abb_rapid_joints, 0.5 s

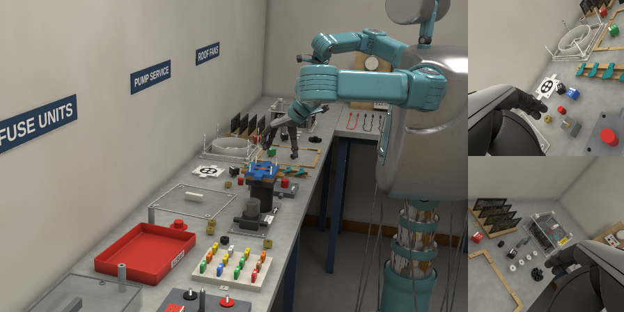R joints 111 62 -99 123 70 -115 129, 427 -361 270, 0 0 -100, 26 -97 0, 96, tips 15 -12 123, 24 105 124, 6 106 125. L joints 103 36 -112 123 46 -59 79, 455 78 165, 1 -1 -100, -91 41 -1, 96, tips 15 10 124, 24 -104 125, 7 -104 126. Torso joints 327. Base. Camera 166 1733 699, 25 -92 -32, -96 -27 4
T_ROB_R: MoveAbsJ [111.2,61.6,-99.5,122.6,70.3,-114.7,129.2], vmax, fine, tool0;
T_ROB_R: g_MoveTo 96.0;
T_ROB_R: Set_thumb [15.1,-12.0,123.1];
T_ROB_R: Set_index [24.0,105.4,124.3];
T_ROB_R: Set_middle [6.2,106.3,125.3];
T_ROB_L: MoveAbsJ [103.2,36.3,-111.8,122.7,46.1,-58.8,78.9], vmax, fine, tool0;
T_ROB_L: g_MoveTo 96.0;
T_ROB_L: Set_thumb [15.0,9.6,123.7];
T_ROB_L: Set_index [23.8,-104.2,124.8];
T_ROB_L: Set_middle [6.9,-103.8,125.5];
Set_torso [327.1];
Set_base [0.0,0.0,0.0];

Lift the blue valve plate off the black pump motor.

T_ROB_R: Set_index [24.1,105.5,124.3];
T_ROB_R: Set_middle [6.1,106.3,125.3];
T_ROB_L: MoveAbsJ [109.0,50.5,-110.3,125.7,51.9,-67.4,82.4], vmax, fine, tool0;
T_ROB_L: Set_thumb [15.0,12.5,122.7];
T_ROB_L: Set_index [23.7,-105.7,124.5];
T_ROB_L: Set_middle [6.8,-106.3,125.4];
Set_base [0.0,-0.1,0.0];
